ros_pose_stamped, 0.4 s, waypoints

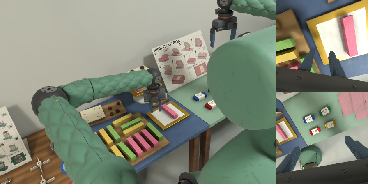R 791 -463 1142, 0 0 -100, 0 -100 0, 110. L 779 -58 867, 1 0 -100, -35 -94 0, 34. Camera -81 269 1642, 79 -22 -58, -35 -93 -12
right_pose: {position: {x: 0.7907, y: -0.4626, z: 1.1424}, orientation: {x: -1.000, y: 0.000, z: -0.002, w: 0.002}}
right_gripper: {position: 0.1100}
left_pose: {position: {x: 0.7790, y: -0.0577, z: 0.8666}, orientation: {x: 0.984, y: -0.180, z: 0.004, w: 0.002}}
left_gripper: {position: 0.0341}

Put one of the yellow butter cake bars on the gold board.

right_pose: {position: {x: 0.7907, y: -0.4622, z: 1.1427}, orientation: {x: -1.000, y: 0.000, z: -0.002, w: 0.002}}
left_pose: {position: {x: 0.7675, y: 0.0113, z: 0.8624}, orientation: {x: 0.914, y: -0.407, z: 0.002, w: 0.002}}
